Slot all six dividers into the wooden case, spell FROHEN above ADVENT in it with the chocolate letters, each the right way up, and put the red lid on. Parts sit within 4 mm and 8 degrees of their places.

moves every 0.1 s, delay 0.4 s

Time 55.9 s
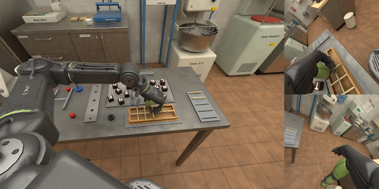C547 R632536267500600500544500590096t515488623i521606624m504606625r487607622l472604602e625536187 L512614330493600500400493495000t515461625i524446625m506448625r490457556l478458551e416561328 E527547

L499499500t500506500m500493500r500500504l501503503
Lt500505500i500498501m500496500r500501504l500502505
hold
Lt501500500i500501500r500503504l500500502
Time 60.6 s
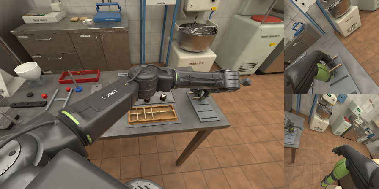C547 R632536267500600500544500590096t515488623i521606624m504606625r487607622l472604602e624536187 L573616355500600500510500401014t515467625i524439625m506439626r490460566l478461560e499562321 E527547

L498500500t501494498i499502499m500502498l501500499
L498497500t502490496i498503498m500503497r500500498l501499498
L496489499500502501500t502486494i498504497m500505496r500500497l501500497
L493480497499505500500t501488495r500500497l501500497
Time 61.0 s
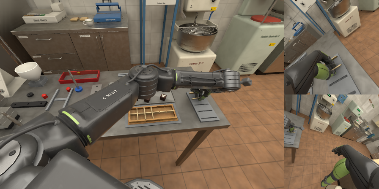C547 R632536267500600500544500590096t515488623i521606624m504606625r487607622l472604602e624536188 L574616355500600500510500401003t514463625i524445626m506445626r490460566l478461560e500562322 E527547

L485476494498511500500t501488496i499507497m499507497r500500497
L476478490497518501500r500500497l500500498
L467480487497526501500r500500497l500500498e453490525
L461484484496532502500e444490524
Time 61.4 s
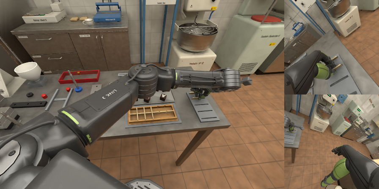C547 R632536267500600500544500590096t515488623i521606624m504606625r487607622l472604602e624536187 L573615354499600500509500400000t515461624i524446626m506446625r490460564l479461558e499561322 E527547

L458488483495534503500i498506498r500500497l500499498e442493519
L457492482495535504500
L458494481496536504500
L458498481496536504500r499499498l500499498
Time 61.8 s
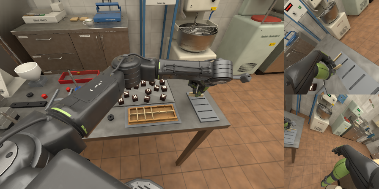C547 R632536267500600500544500590096t515488623i521606624m504606625r487607622l472604602e624537187 L564606351498600497483496402000t514461624i524446625m506446625r491460561l479461555e483558331 E527547

L458501481497536505500
L458504482498536505500
L462507483498533505500t501488496r500498499l500499499e464503496
L466510485499528504500e470502495
